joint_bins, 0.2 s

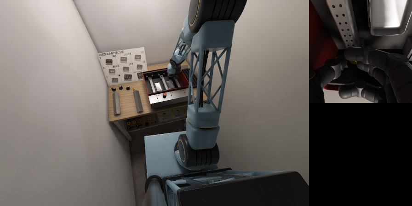R joints 3 32 -3 115 -40 4 -53, 783 -83 91, 49 -11 -87, 7 99 -9, 18, tips 0 -39 177, 30 -16 151, 0 3 172, -30 -24 134. Torso joints 497. Base. Camera 9 195 795, 53 -7 -84, -13 -99 0

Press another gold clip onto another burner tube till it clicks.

128 128 128 128 128 128 128 35 128 126 128 128 128 128 128 127 127 128 128 128 128 128 128 128
